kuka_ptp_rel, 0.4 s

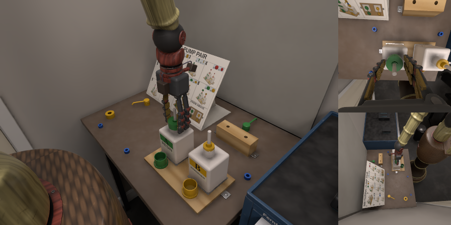R joints -32 20 43 94 0 23 -161, 456 262 161, 0 0 -100, 23 -97 0, 59. Torso joints 417. Base. Camera 193 -232 610, 36 72 -59, 87 -49 -8

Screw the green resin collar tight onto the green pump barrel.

PTP_REL {A1 0.05, A2 -0.23, A3 0.16, A4 0.21, A5 -0.11, A6 -0.55, A7 0.24}
GRIP(45.2)
